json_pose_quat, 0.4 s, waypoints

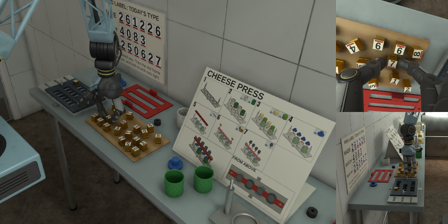R 536 134 40, -1 5 -100, -14 99 5, 22, tips 0 -24 175, 30 125 157, 0 22 177, -30 125 156. Camera -25 -728 735, 59 58 -56, 71 -71 1
{"arm": {"position": [0.536, 0.134, 0.040], "rotation": [0.005, 0.072, -0.997, -0.026], "gripper": 0.022, "thumb": [0.000, -0.024, 0.175], "index": [0.030, 0.125, 0.157], "middle": [0.000, 0.022, 0.177], "ring": [-0.030, 0.125, 0.156]}}

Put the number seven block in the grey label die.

{"arm": {"rotation": [0.004, 0.072, -0.997, -0.025], "gripper": 0.013, "thumb": [0.000, -0.020, 0.176], "middle": [0.000, 0.016, 0.178]}}
